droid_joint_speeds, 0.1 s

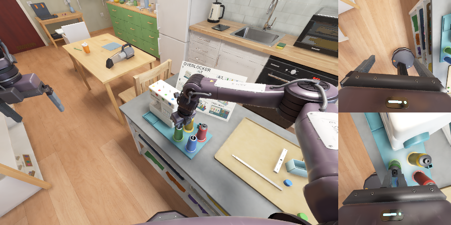R joints 86 31 -101 88 -67 -10 -58, 551 -102 154, 19 9 -98, 42 -91 0, 15. L joints -23 138 20 97 -73 42 138, 466 385 396, -4 0 -100, 29 -96 -1, 110. Torso joints 820. Base. Head -6 48. Camera 135 -6 729, 66 -6 -75, -10 -100 0

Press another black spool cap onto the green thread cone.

[0.00, 0.00, 0.00, 0.00, 0.00, 0.00, 0.00, 1.00, 0.00, 0.00, 0.00, 0.00, 0.00, 0.00, 0.00, 0.00, 0.000, 0.000, 0.000, 0.00, 0.00, 0.00]
